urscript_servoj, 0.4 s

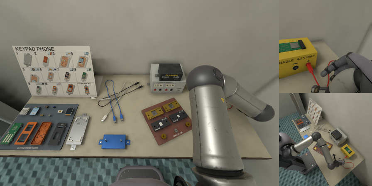R joints 105 -1 -64 108 137 -71 -60, 473 -445 90, 48 38 -79, 62 -79 0, 12, tips 13 22 104, 13 57 106, 5 36 62, -8 33 56. Torso joints 743. Base. Camera 126 -2 588, 61 0 -79, 0 -100 0
servoj([1.8378, -0.0164, -1.1228, 1.8825, 2.3878, -1.2462, -1.0455])
rq_move(217)
set_thumb([0.013, 0.022, 0.104])
set_index([0.013, 0.057, 0.106])
set_middle([0.005, 0.036, 0.062])
set_ring([-0.008, 0.033, 0.056])
set_torso([0.743])
set_base([0.000, 0.000, 0.0000])

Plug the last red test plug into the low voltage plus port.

servoj([1.8006, 0.1385, -1.1655, 1.7295, 2.2229, -1.5218, -1.2201])
set_index([0.013, 0.058, 0.105])
set_middle([0.005, 0.037, 0.062])
set_ring([-0.008, 0.034, 0.055])
set_base([0.000, 0.000, 0.0003])
